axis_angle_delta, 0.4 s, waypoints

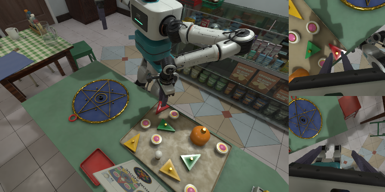R 332 -135 321, 0 1 -100, -16 -99 -1, 128. L 228 427 71, 0 0 -100, -22 -98 0, 34. Base. Camera 569 815 731, -32 -55 -77, -87 49 1

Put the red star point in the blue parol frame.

right position: 0.0 -0.3 0.0; rotation: -0.90 -0.22 -0.38 0.6
left position: -0.1 -0.1 -0.3; rotation: -0.82 -0.23 -0.53 0.2
base: 0.0 0.0 0.0
